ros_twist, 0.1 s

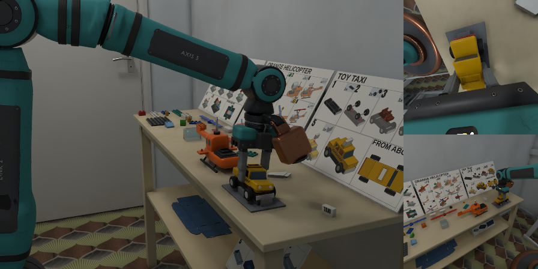R 622 -63 852, -11 -2 -99, 99 -4 -11, 45. Camera 162 -875 1202, 36 90 -26, 92 -38 -2

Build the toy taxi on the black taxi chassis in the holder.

twist: {linear: {x: 0.007, y: -0.006, z: 0.002}, angular: {x: 0.02, y: -0.08, z: 0.03}}
gripper: {position: 0.036}
